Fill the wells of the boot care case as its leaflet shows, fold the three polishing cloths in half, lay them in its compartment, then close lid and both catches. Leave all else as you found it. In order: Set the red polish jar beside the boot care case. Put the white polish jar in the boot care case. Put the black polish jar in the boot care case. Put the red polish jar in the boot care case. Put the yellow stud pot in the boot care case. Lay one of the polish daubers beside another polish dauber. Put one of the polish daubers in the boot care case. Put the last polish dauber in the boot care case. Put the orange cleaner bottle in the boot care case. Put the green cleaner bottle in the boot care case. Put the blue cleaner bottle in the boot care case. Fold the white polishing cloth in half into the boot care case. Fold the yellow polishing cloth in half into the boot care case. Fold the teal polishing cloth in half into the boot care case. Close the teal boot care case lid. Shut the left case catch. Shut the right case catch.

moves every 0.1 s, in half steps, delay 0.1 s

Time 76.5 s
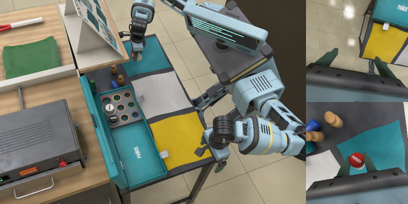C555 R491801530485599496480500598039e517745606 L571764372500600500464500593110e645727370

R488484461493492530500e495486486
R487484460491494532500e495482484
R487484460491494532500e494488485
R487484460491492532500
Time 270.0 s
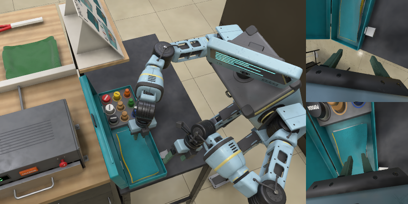C555 R501801409490599496593510536027e526750485 L540789378457588483582547532084e613750329

R498538487502500493494 L522498496497500510511e524496492
R498540494501500494500 L516498498497500510500
R500538497501500494495 L516498498496500508504
R506530501502500496500 L513500500496500508500
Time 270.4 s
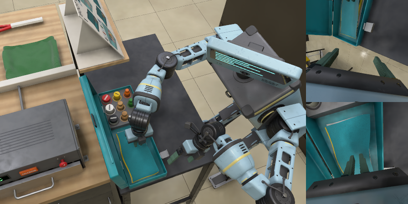C555 R500809405497600499593503536015e529756477 L545789377451585481579553531106e619750327

R511520502503500498497 L510500500498500507500
R516510505e496496508 L508500501499500506500
R520504507500500500497 L506498501498500504500
R519500508 L504498502496500505500
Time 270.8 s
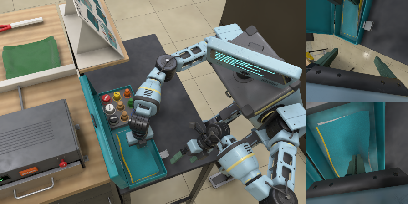C555 R502814405500600501593500536003e529758477 L547789377446582479576558530110e621750326

R519502508 L504500502
R519500508 L504500502498500504500
R519500508 L504500502499500506500
R519500508 L507500502499500506500
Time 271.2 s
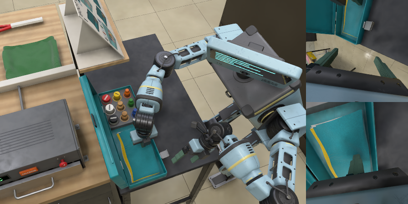C555 R506814407499600500593500536000e527757481 L548788377444579477574561529110e622750326

R519500508 L507498502498500504500
R519494508 L504498502498500504500
R515488506498500501500 L504500502496500505500
R509474506498500507500 L506500501498500507500
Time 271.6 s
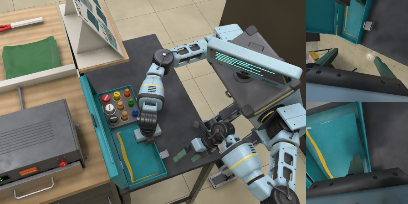C555 R510813409499600500593501536000e526756484 L549788378441577477572564528110e622751325

R501462504497500510500 L507498502498500507500
R498454504496500511500e498464514 L507498502498500507500
R497452502496500511500 L505500504498500507500
R497454502496500511500 L504500502498500507500
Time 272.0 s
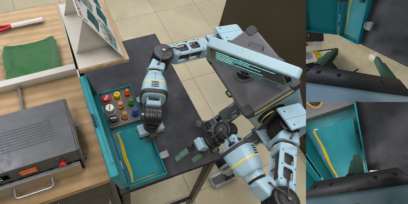C555 R511805410492600497593509536000e525749488 L551788378436573475568568527110e623751325

R496460501496500508500 L501498502498500504500
R496474501
R498488501500500503500 L497500500498500501500
hold
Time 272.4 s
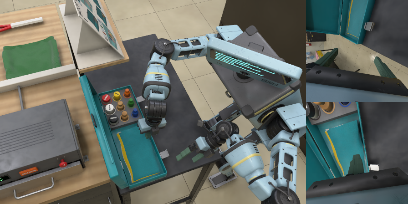C555 R511798410487599495592514536000e525746489 L551787379435571474566570526110e623752325

L500500500
hold
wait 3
R500498500500498500500
R497496500500496503510
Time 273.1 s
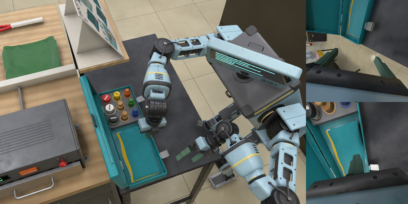C555 R511797410486599495592514536000e525746489 L551787379434571474566571526110e623752325

R493490500499490506508
R488484501500482510512
R485476504499476516500
R482472503500472517513
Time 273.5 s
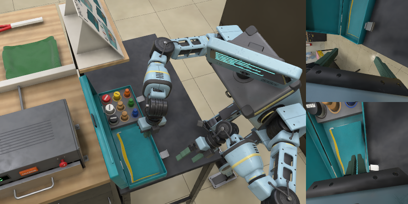C555 R509795410483598494588518543006e525745490 L551787379434571474566571526110e623752325

R481472504502470519500
R481472502502470519506
R481470502502470519500e502474516
R482470503504472519507
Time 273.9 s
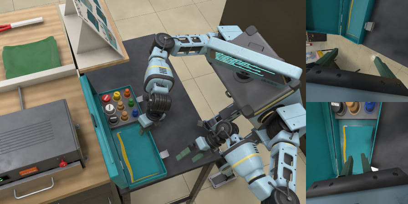C555 R505789411470595489572530563025e525740494 L551787379434571474566571526110e623752325

R481470504506472521500
R481472502506472521506
R480470503506472521500
R481472504506472521507
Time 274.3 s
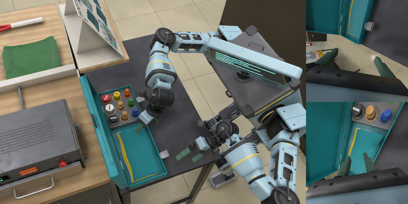C555 R501783411460590485554537576038e525737496 L551788379434571474566571526110e623752325

R482470503508472521500
R481470502508474521506
R478470501508476521500
R472470503510476523506
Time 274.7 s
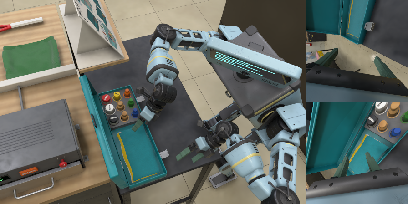C555 R497777412450584481532539587051e525734499 L551787379434571474566571526110e623752325

R466470501511474522500
R460472497512476523506
R458472497512478523500e505486506
R455472496512476523506e505486506
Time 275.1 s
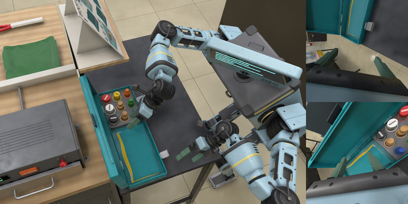C555 R490770412440577477509535593063e526731501 L551787379434571474566571526110e623752325

R453470498512478523500
R453472498514478525505
R453470498515480524500
R453470498515480524506
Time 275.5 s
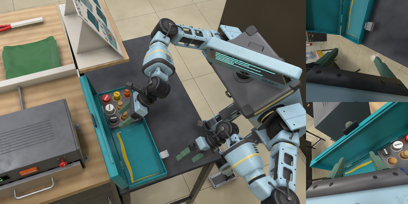C555 R480764412432568473487525596074e527729502 L551788379434571474566571526110e623752325

R455470496515480524500
R456472498516482525504
R462476499514484522500
R469478498512488519500
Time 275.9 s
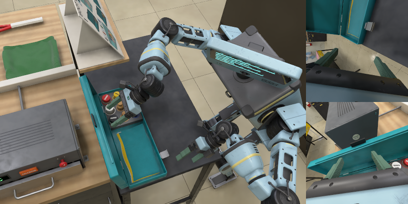C555 R471758411424558471471509595084e527728502 L551787379434571474566571526110e623752325

R479484498507492512500
R490494497505496506500
hold
R500500500
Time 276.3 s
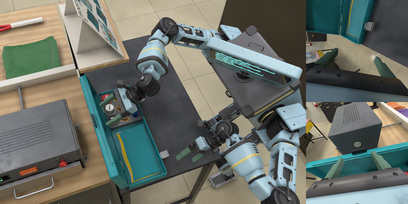C555 R466754411421553469464500593084e527728502 L551787379434571474566571526110e623752325

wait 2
R497502500
R493504500
R484510499
R475516496
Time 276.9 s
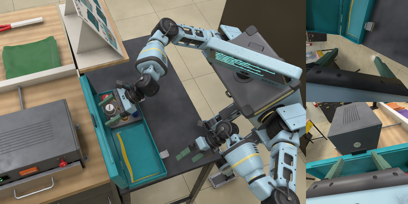C555 R465755411421553469464500593084e527728502 L551787379434571474566571526110e623752325

R469522496e496512485
R468522494500502500497
R471518492
R474518492
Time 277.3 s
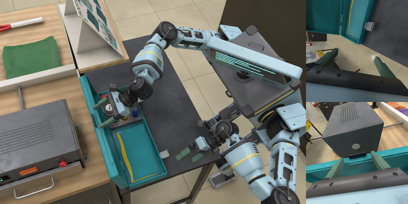C555 R458759410421553470465500594081e526731499 L551787379434571474566571526110e623751325

R477514492
R482514493
R488508494
R493502498
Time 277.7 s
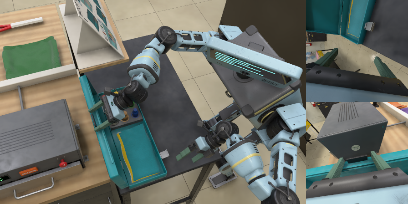C555 R453763408421553470465500594081e526735496 L551788379434571474566571526110e623751325

hold
hold
R502502499500500500497
R500502500500500500496
hold
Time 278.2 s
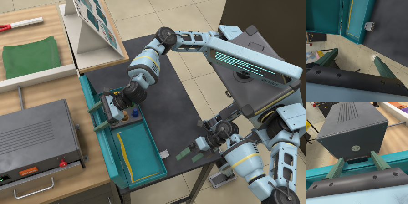C555 R453762408420553470465500594079e526735495 L551787379434571474566571526110e623751325

R500500500500500500497
hold
R500500500500500500497
hold
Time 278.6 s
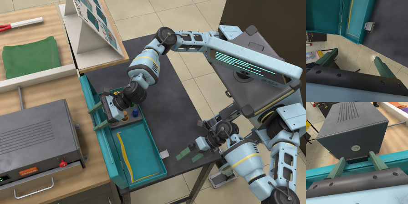C555 R453763408420553470465500594074e526735495 L551787379434571474566571526110e623751325

R500500500500500500497
hold
R500500500500500500497
hold
